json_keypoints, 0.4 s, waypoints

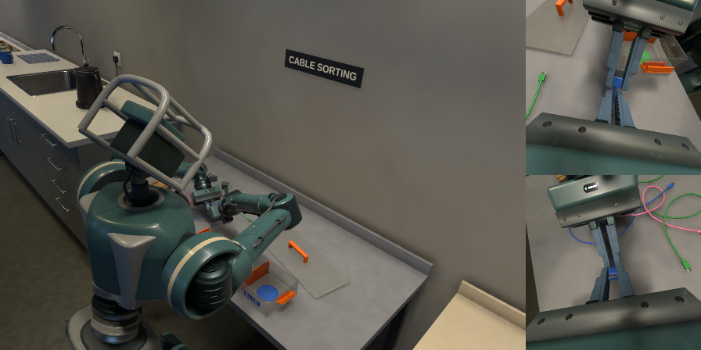R 449 239 56, 16 63 -76, 97 -24 1, 15. L 456 264 39, -19 -76 -62, -97 25 -1, 8. Base. Camera -323 -706 917, 64 60 -48, 71 -70 7
{"right": {"points": [429.0, 164.1, 147.1, 431.9, 243.4, 55.5, 465.5, 235.0, 55.8]}, "left": {"points": [478.1, 355.9, 113.3, 442.2, 267.9, 38.8, 469.2, 261.0, 39.1]}, "base": [0.0, 0.0, 0.000]}

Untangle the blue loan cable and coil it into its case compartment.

{"right": {"points": [426.8, 152.9, 161.2, 436.8, 230.5, 69.7, 456.2, 225.6, 69.8]}, "left": {"points": [478.2, 356.0, 113.4, 442.4, 267.9, 38.8, 469.5, 261.0, 39.2]}, "base": [-0.2, 0.2, 0.000]}
